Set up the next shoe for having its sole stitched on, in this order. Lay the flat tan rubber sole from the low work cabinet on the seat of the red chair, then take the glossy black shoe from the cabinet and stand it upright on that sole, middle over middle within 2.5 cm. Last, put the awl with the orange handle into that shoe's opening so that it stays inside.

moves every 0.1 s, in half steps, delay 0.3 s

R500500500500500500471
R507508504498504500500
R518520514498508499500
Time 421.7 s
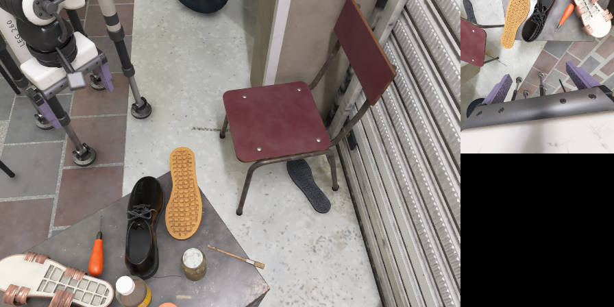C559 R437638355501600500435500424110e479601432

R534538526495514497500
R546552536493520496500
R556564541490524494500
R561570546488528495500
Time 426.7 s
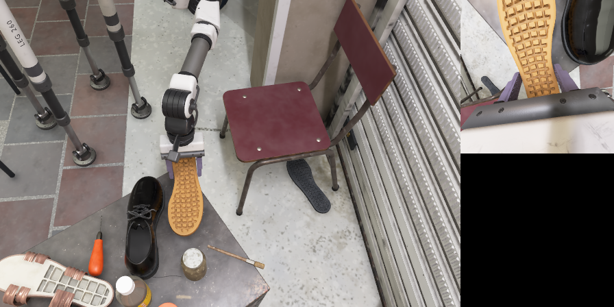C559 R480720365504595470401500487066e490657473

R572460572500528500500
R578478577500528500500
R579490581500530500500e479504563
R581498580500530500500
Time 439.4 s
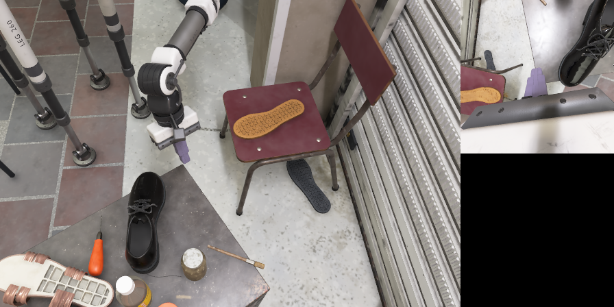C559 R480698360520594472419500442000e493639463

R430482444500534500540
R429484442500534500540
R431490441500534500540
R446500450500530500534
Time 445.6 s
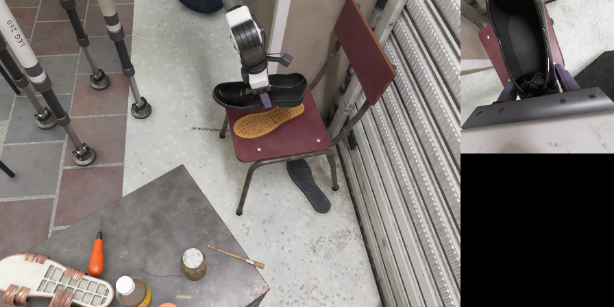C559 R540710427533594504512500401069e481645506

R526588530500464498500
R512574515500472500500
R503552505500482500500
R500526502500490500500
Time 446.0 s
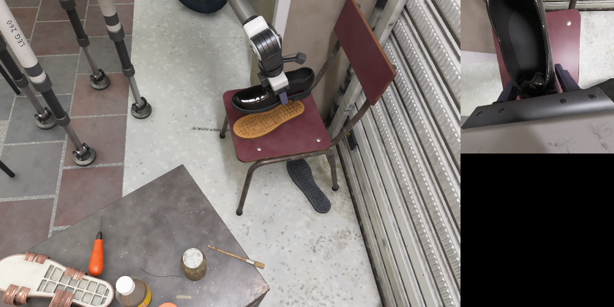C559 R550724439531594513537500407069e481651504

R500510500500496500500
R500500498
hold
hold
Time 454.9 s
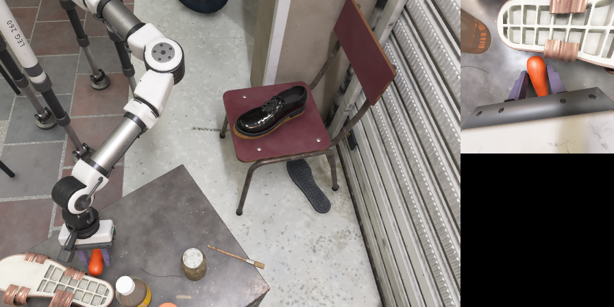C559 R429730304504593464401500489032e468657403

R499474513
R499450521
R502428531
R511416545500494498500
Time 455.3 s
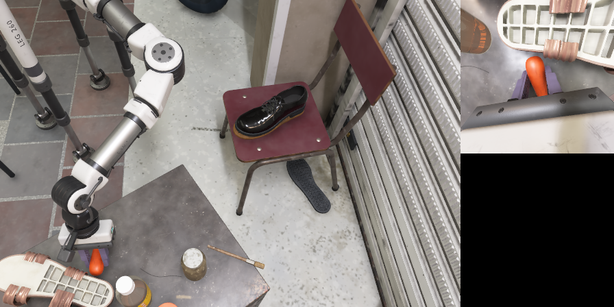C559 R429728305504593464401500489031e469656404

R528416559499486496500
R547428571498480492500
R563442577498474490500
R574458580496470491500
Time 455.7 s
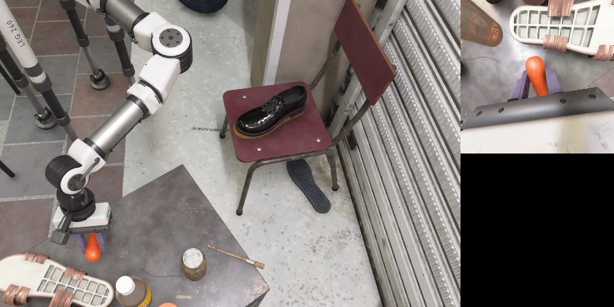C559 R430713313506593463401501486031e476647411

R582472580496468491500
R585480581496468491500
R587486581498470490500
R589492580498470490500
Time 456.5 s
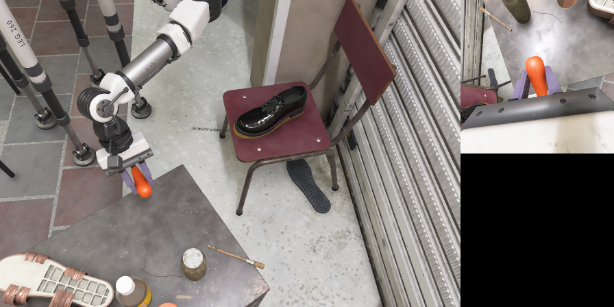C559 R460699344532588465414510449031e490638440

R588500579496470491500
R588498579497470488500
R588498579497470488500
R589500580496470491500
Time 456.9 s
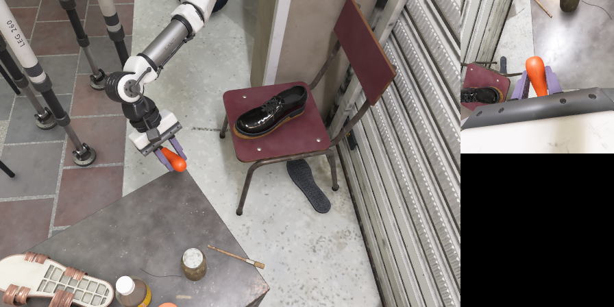C559 R481699363547584471431514429031e493637463

R589500580496470491500
R589498580496470491500
R589498580495470489500
R587498581495470489500e484492560
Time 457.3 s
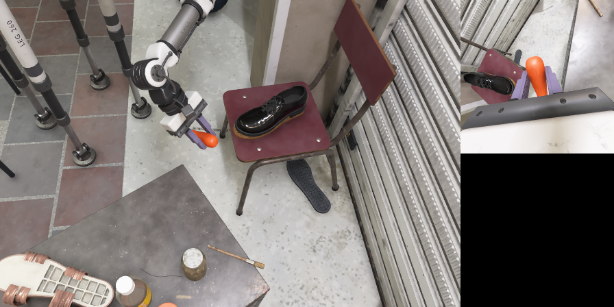C559 R498699378557580479447516417031e492636475

R587498581496470491500
R587496581496470491500
R587498581495468489500
R586498579495470489500
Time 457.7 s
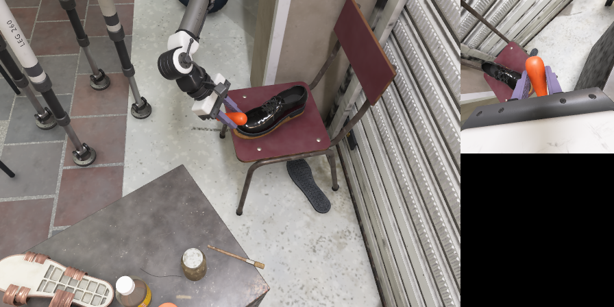C559 R518698398567574491470516406031e488635492

R585498581496470491500
R585498581496470491500e487504530
R585498581495470489500e489504523
R585500581495470489500e492506517
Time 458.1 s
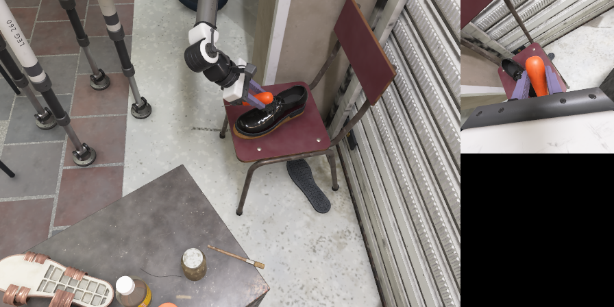C559 R537698415573569504493513401031e484637501

R585500581495470489500
R585502581496470491500
R582504580496470491500
R582510580495470489500
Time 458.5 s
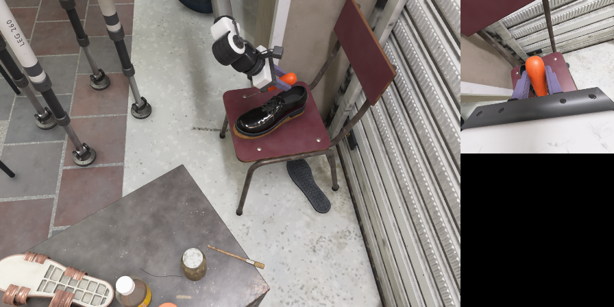C559 R555698433575564519516510402031e482639505

R580518579495470489500
R569528567498474490500
R550534549498480492500e511524477
R530530529499486494500
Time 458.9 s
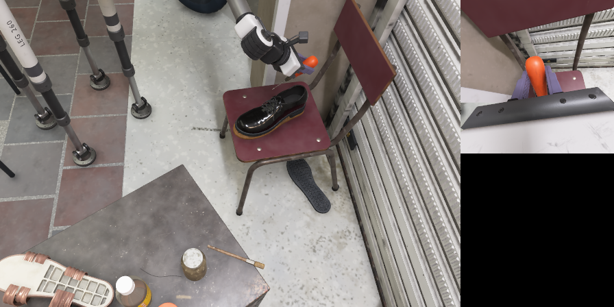C559 R572699451573559533539504408031e482643504

R511520512497492497500
R502510500
hold
hold
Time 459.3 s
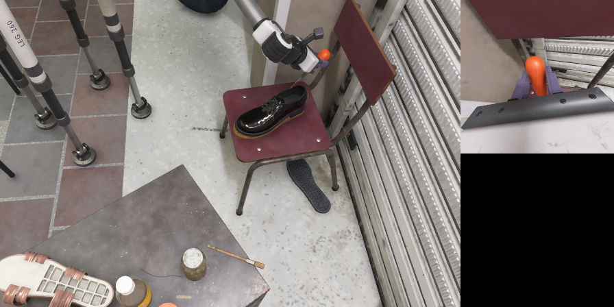C559 R582705460571556542551500414031e484648501

hold
R498518500
R496536499e504504491
R490548494e508498483
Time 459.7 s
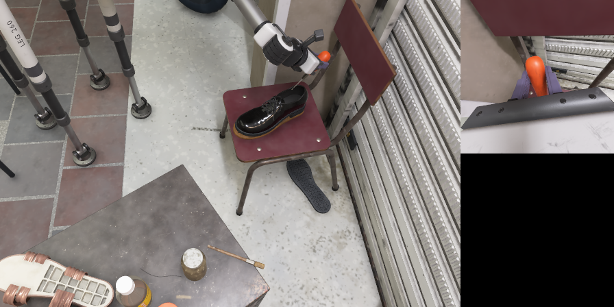C559 R582706460571556542552500414031e484648501

R482548488500500502500e505504486
R473548484499500502500e502518491
R466544480499500502500
R461538477499500504500
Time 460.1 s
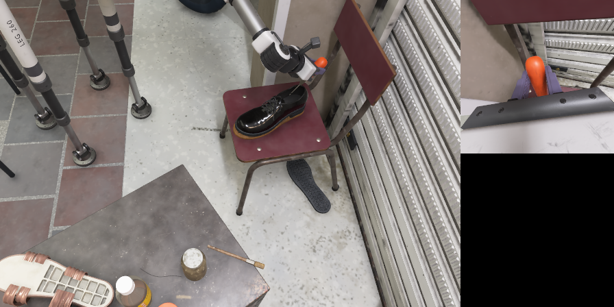C559 R580715459571557542551500414031e485649498

R459536477497500505500
R464534480
R468532481499500502500
R473524482499500502500
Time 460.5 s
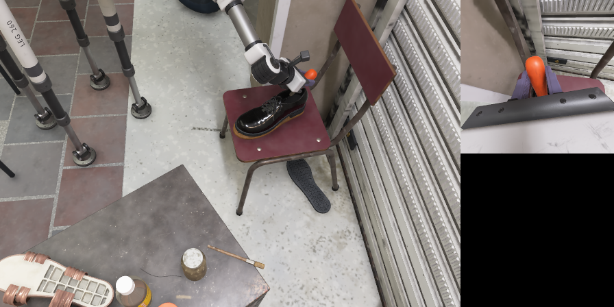C559 R572724454569559542551500414031e484653498

R476520486
R485514491
R493508496500500502500
hold
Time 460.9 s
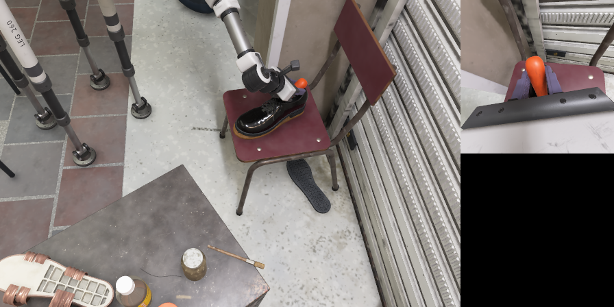C559 R566729451569560541551500414031e484657497

hold
hold
hold
R498502499500500500511
hold
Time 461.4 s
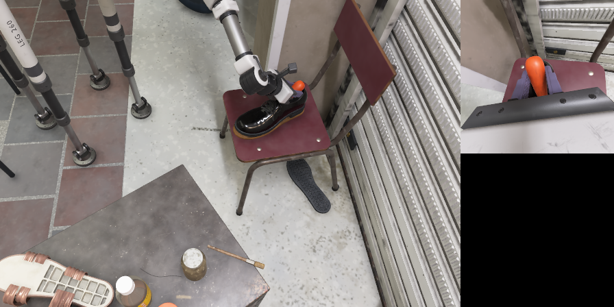C559 R565730450568560541551500414031e484657497

hold
hold
hold
hold
R498488499497500503500
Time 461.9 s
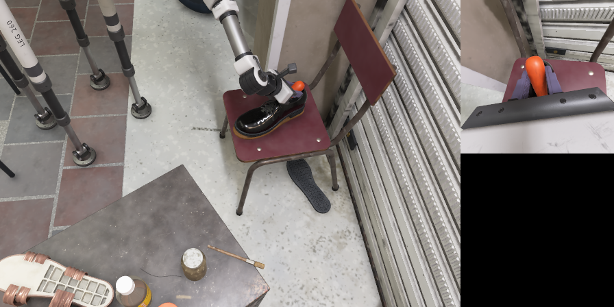C559 R565730450568560541551500414042e484658497

R495470495494500508500
R485448491491500515500
R476430486489500521500
R463416478484500527538
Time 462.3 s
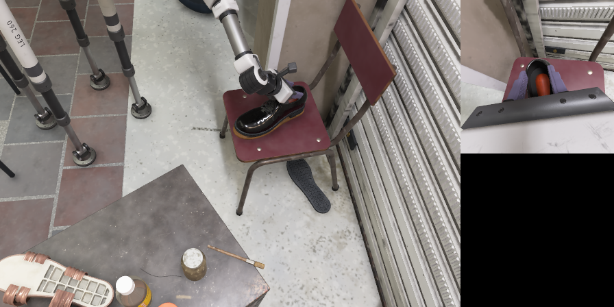C559 R564728449567563540551500414042e484656498

R452410473483498529500
R444412467483500529500
R441416464483500531500
R444424467485500529500
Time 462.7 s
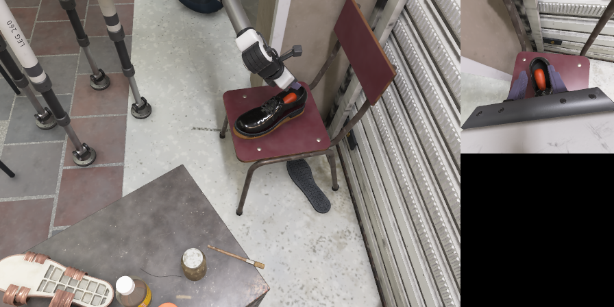C559 R558713446556576533552500414042e483649502

R456440472487500522500
R471462483491500515500
R485480491
R493492498499498504500
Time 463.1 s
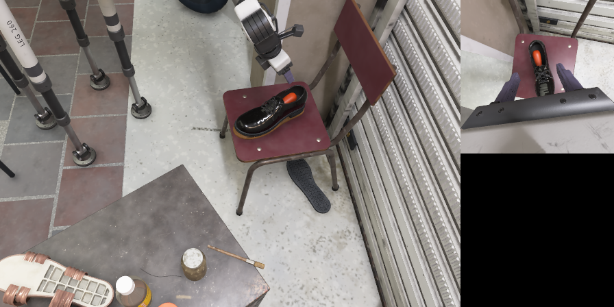C559 R546695438538590523551500414080e482640505

R498498499
hold
hold
hold
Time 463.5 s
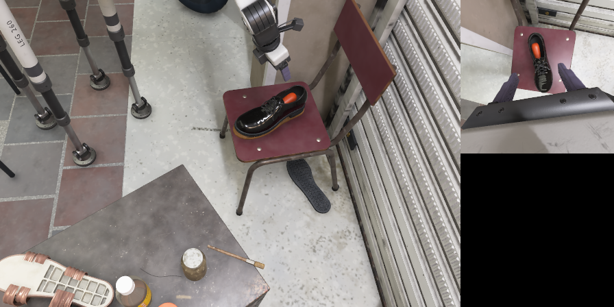C559 R543693437534591521552500414080e482639505

hold
hold
hold
hold
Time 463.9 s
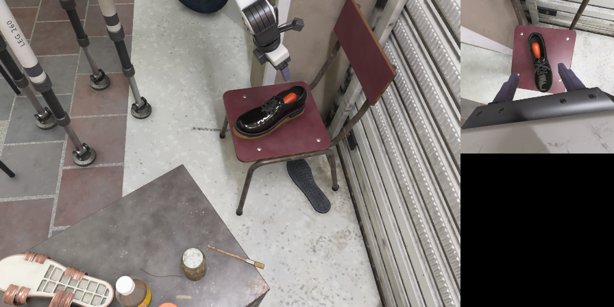C559 R543693437534591521552500415080e482639505

hold
hold
hold
hold
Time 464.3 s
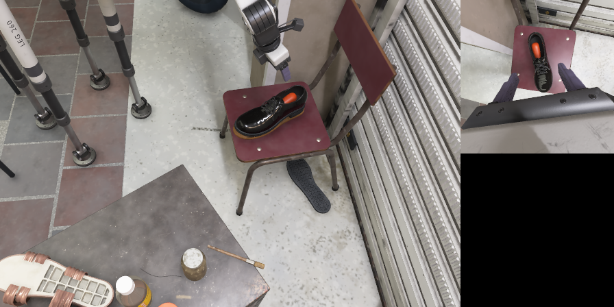C559 R543693437534591521552500415080e482639505

done
